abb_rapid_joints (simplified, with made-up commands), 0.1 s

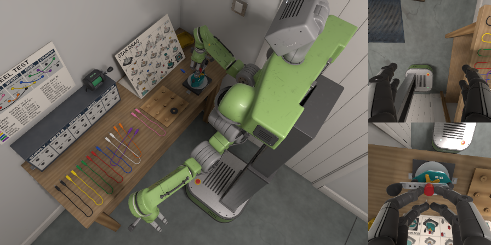R joints 3 -17 66 61 126 141 25, 480 -216 126, 0 0 -100, -13 99 0, 17, tips 18 -17 145, 18 16 146, -18 8 143, -18 -8 143. L joints 80 -28 87 56 117 152 -143, 151 566 190, 1 -1 -100, 100 0 1, 126, tips 18 74 147, 18 -74 147, -18 -74 147, -18 74 147. Torso joints 790. Base. Camera -26 639 1309, 26 -39 -88, -79 -62 4
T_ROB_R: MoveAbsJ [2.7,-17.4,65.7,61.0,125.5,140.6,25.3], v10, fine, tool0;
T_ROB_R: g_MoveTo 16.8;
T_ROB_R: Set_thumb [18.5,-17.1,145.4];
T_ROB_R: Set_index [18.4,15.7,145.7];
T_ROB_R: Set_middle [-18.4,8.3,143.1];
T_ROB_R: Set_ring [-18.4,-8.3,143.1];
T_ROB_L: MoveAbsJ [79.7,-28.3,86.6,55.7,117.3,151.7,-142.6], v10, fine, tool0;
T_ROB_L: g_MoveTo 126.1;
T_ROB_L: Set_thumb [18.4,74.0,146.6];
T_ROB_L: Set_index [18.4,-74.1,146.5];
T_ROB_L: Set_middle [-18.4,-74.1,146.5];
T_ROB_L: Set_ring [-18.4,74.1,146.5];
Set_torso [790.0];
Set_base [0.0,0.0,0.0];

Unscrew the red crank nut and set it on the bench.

T_ROB_R: MoveAbsJ [1.7,-19.6,69.7,58.2,127.0,138.5,5.1], v200, fine, tool0;
T_ROB_R: g_MoveTo 0.0;
T_ROB_R: Set_thumb [18.5,8.2,133.0];
T_ROB_R: Set_index [18.4,-19.6,125.3];
T_ROB_R: Set_middle [-18.4,-20.0,125.9];
T_ROB_R: Set_ring [-18.4,20.0,125.9];
T_ROB_L: MoveAbsJ [79.7,-28.3,86.7,55.7,117.4,151.7,-142.6], v10, fine, tool0;
